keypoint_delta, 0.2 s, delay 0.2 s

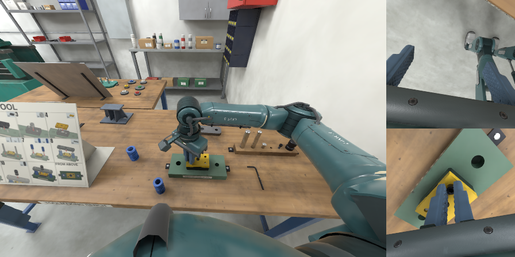R -13 396 281, 0 100 -1, -79 0 62, 10. L -433 341 69, 0 100 0, 98 0 22, 97. Base. Head -13 41. Camera 475, 0 66 75, 100 0 0

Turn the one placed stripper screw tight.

R499501502485500495517500507 L500500501 B500500500 E500500
